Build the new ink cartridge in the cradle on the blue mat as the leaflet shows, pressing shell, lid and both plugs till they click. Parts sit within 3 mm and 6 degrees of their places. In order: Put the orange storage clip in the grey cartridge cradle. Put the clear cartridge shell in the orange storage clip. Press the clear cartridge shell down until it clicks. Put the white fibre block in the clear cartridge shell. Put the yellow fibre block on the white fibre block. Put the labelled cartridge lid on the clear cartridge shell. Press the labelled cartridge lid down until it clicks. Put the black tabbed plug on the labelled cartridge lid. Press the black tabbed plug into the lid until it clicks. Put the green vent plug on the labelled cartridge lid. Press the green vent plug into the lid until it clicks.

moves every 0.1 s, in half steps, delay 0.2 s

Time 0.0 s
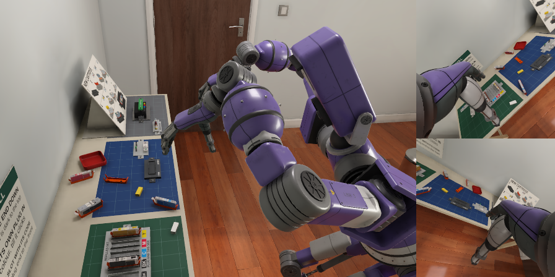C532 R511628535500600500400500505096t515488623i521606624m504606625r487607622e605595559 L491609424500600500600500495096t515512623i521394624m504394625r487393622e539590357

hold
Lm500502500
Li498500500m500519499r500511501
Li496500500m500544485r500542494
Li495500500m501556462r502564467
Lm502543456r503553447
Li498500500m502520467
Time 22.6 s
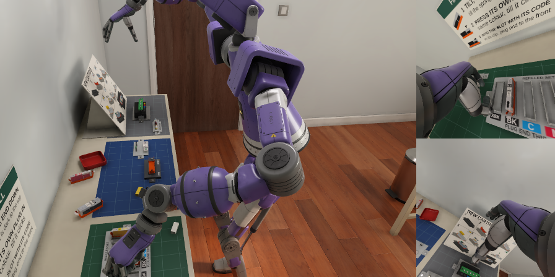C532 R411583587500600500401500483096t515488623i521606624m504606625r487607622e500543627 L453677376496600497562505578016t517475606i517431608m506456574r490460566e540604392

L502502441498446498500
L502502454498456498500
L501502462500464500500
L500502474500474500500
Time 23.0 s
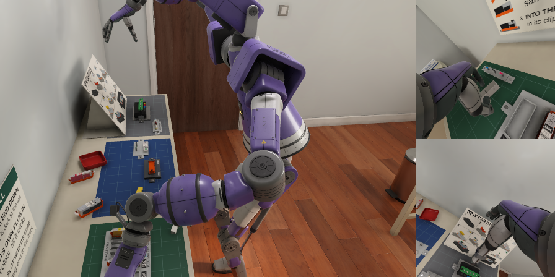C532 R411583587500600500401500483096t515488623i521606624m504606625r487607622e500543627 L453677361498600496523504597016t517475606i517431608m506456574r490460566e532610396

L500500488
hold
hold
hold
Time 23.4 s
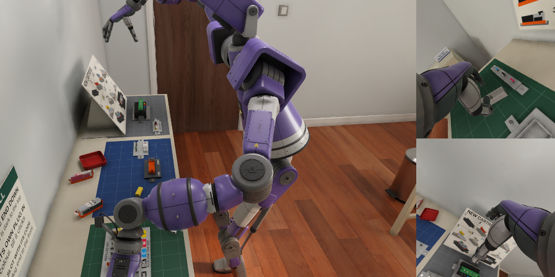C532 R411583587500600500401500483096t515488623i521606624m504606625r487607622e500543627 L453677356499600496508504600016t517475606i517431608m506456574r490460566e528612397

L500514498
L501530496500502500500
L503544496
L502546498500502498500
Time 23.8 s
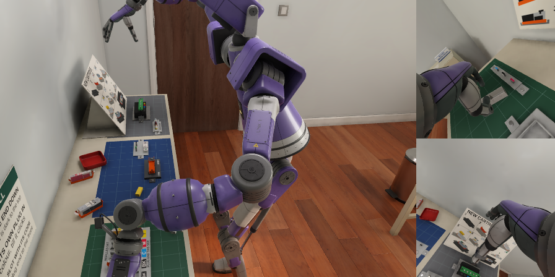C532 R411584587500600500401500483096t515488623i521606624m504606625r487607622e500543627 L453681356499600496509504600016t517475606i517431608m506456574r490460566e528613398

L500540500
L498526500
L500514500
hold
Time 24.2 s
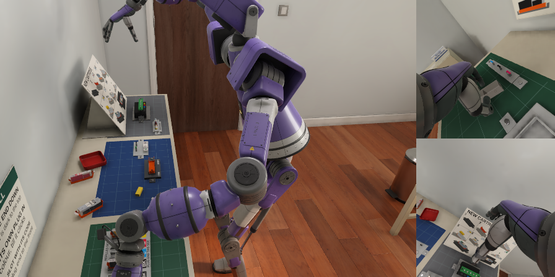C532 R411584587500600500401500483096t515488623i521606624m504606625r487607622e500543627 L453688356500600496510504599016t517475606i517431608m506456574r490460566e526617400

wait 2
Lt501495500i501505500
hold
Li501505500
Li500505500
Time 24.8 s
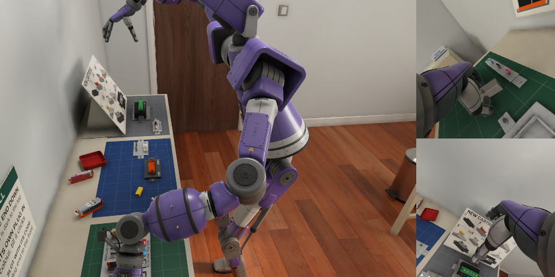C532 R411583587500600500401500483096t515488623i521606624m504606625r487607622e500543627 L453689356500600496510504599011t517472606i518434608m506456574r490460566e526617400

Lt500499500i500505500
Lt500499500i500505500
Lt500501499i500501499m500500499
Lt500499499i500502498m500500497r500500497
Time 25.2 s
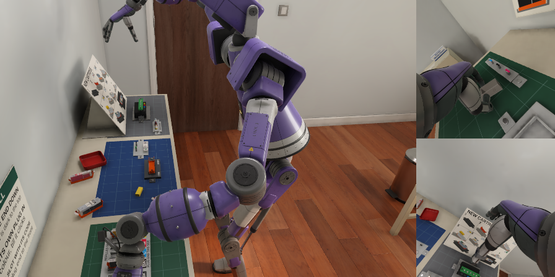C532 R411584587500600500401500483096t515488623i521606624m504606625r487607622e500543627 L453688356500600496510504599008t518470607i518438608m506456574r490460566e526617400

L500492500
L500480500t501496499i501504499m500500497r500500497
L500462502500502502500t500497499m500500497r500500497
L499448508500506500500m500500497r500500497
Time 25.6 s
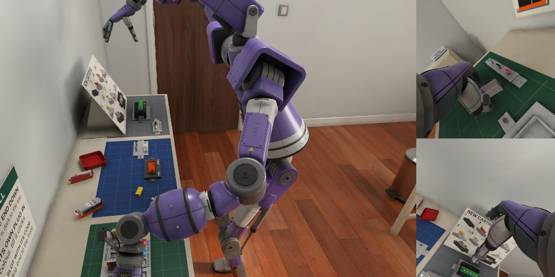C532 R411584587500600500401500483096t515488623i521606624m504606625r487607622e500543627 L453687356500600496510504599008t518470606i518439607m506456572r490460563e526616400

L496444522498516500500m500500497
L493454541498528500500m500500497r500499498e528464478
L490470557498540500500e532464481
L486488569498548502500
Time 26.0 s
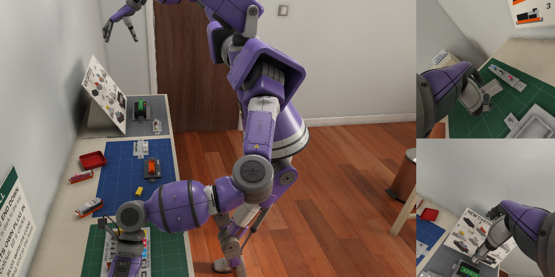C532 R411583587500600500401500483096t515488623i521606624m504606625r487607622e500543627 L453677359499600495518505598007t518469606i518439608m506456568r490460560e532610396

L484498580498556502500
L484502593498566502500
L483500599498570502500
L482500602497572504500
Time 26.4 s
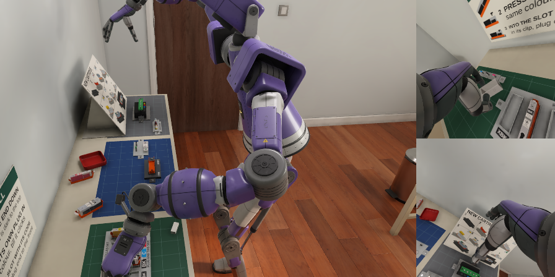C532 R411584587500600500401500483096t515488623i521606624m504606625r487607622e500543627 L449674377496600493558508581007t518469607i518439608m506456566r490459559e538605393

L481500600497572504500
L483502601499574504500
L483500597499574504500
L486500595499572504500
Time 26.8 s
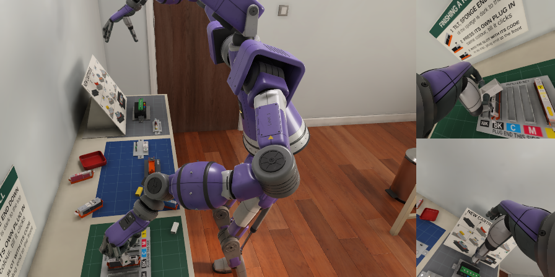C532 R411584587500600500401500483096t515488623i521606624m504606625r487607622e500543627 L446674396491599494588511546007t518469607i518439608m506456566r490459559e541603392

L486500593501572504500
L490502592501574504500
L491500586501572504500
L493500578504568503500e462488497
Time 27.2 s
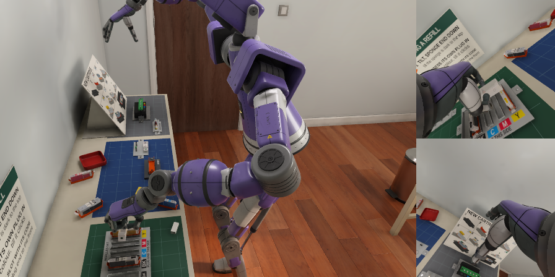C532 R411583587500600500401500483096t515488623i521606624m504606625r487607622e500543627 L443674416487599500599513496007t518469607i518439608m506456566r490459559e538602392

L494500570504564503500e457490501
L495498566502560502500e461502505
L497496566502560502500
L500502573502566502500
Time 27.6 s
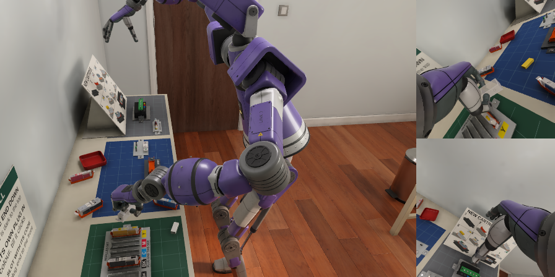C532 R411583587500600500401500483096t515488623i521606624m504606625r487607622e500543627 L442675433486599507585516450007t518469607i518439608m506456566r490459559e531601392

L501498575503570505500
L503498576504574503500
L505498574504574501500
L506500572504574501500
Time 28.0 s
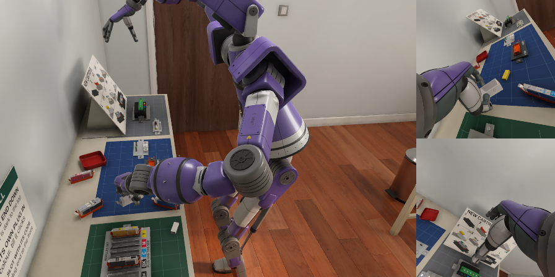C532 R411584587500600500401500483096t515488623i521606624m504606625r487607622e500543627 L442674448489598515552518417007t518469607i518439608m506456566r490459559e521608397

L508500572504574501500e421524547
L508500572502574500500
L508500572502574500500
L507502574502574498500
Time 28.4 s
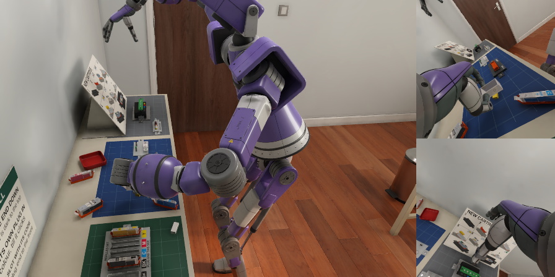C532 R411583587500600500401500483096t515488623i521606624m504606625r487607622e500543627 L444674464498598521502521402007t518469607i518439608m506456566r490459559e505614407

L506500572500572498500
L507500574500572498500
L508500572502572498500e419490596
L507500574502572498500e421484606
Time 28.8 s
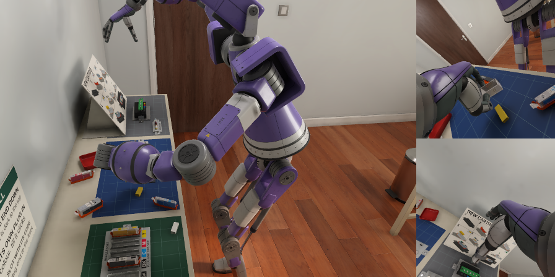C532 R411584587500600500401500483096t515488623i521606624m504606625r487607622e500543627 L446674479510597520452523415007t518469607i518439608m506456566r490459559e488617424

L506500572500570498500e433484616
L508500568498566498500
L508500562498560498500
L505512552500550498500
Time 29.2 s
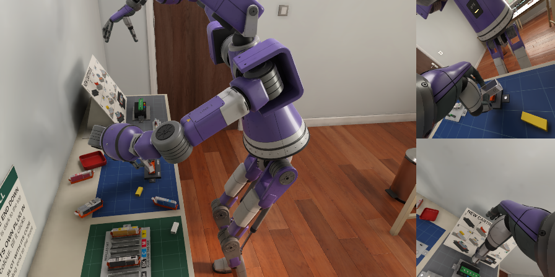C532 R410583587500600500401500483096t515488623i521606624m504606625r487607622e500543627 L448674496522597512414525456007t518469607i518439608m506456566r490459559e474614447

L503526541500538498500
L504532525500524500500
L502532513
L500520502
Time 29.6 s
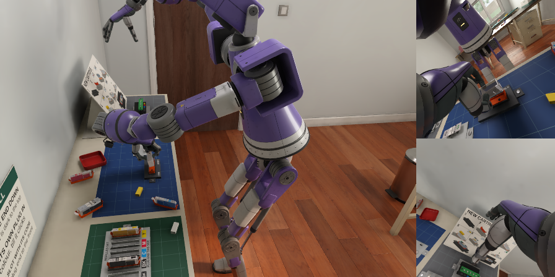C532 R411584587500600500401500483096t515488623i521606624m504606625r487607622e500543627 L449678504526596506405527482007t518469607i518439608m506456566r490459559e471613469

L500508500500500500500
hold
hold
L500506502
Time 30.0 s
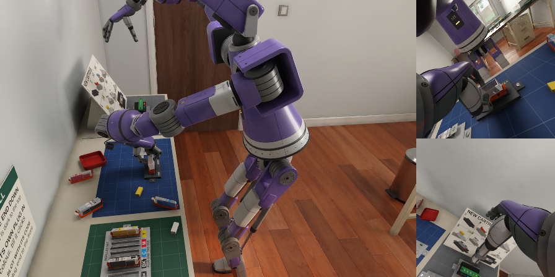C532 R411583587500600500401500483096t515488623i521606624m504606625r487607622e500543627 L449681505526596505405526484007t518469607i518439608m506456566r490459559e471614472

L500510500500502502500
L500512500
L500512498
L500510500
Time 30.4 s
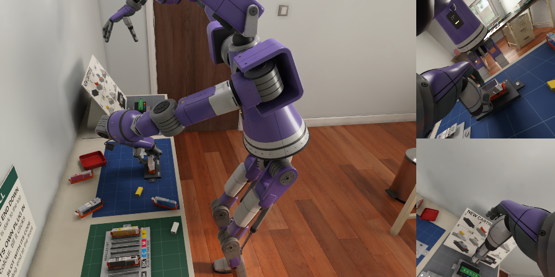C532 R411584587500600500401500483096t515488623i521606624m504606625r487607622e500543627 L449682505525597505405526485007t518469607i518439608m506456566r490459559e472614473

L498506500
L494504501
L492504499500500502500
L494504499498500510500
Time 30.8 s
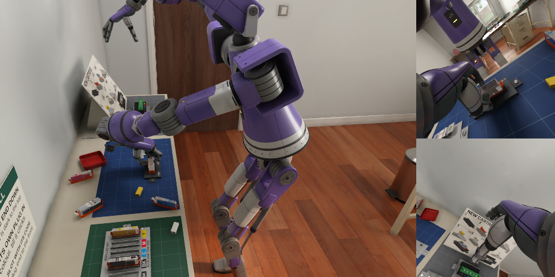C532 R411583587500600500401500483096t515488623i521606624m504606625r487607622e500543627 L449684505525597505405526485006t518469606i518438608m506456566r490459559e472614477

L500504500497500518500
L504502499496500522500
L504502499496498522500
L504504501496498522500e499496445
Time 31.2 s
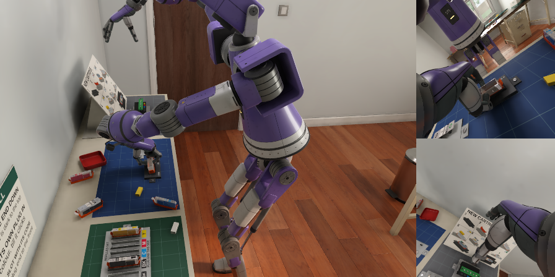C532 R411584587500600500401500483096t515488623i521606624m504606625r487607622e500543627 L448685505517598503403517485007t518469606i518438608m506456566r490459559e472615466

L506504501497500518500
hold
hold
Lt500499500i500505498r500499499
